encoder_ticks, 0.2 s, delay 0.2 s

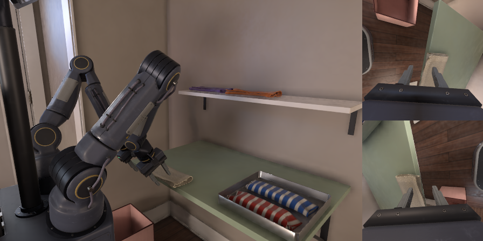R joints -6 40 25 130 -104 47 32, 418 -74 51, 51 -2 -86, -85 9 -51, 50. L joints -4 36 20 132 -108 41 31, 420 107 51, 51 2 -86, 85 8 51, 50. Torso joints 461. Base. Camera -97 -786 489, 64 74 -22, 75 -66 -1
1977,2505,2333,3526,861,2582,2411,50,1999,2454,2274,3555,819,2511,2396,50,461,0,0,2048

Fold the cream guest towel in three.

1954,2578,2309,3581,630,2709,2606,53,1999,2535,2274,3616,561,2669,2610,53,461,0,0,2048
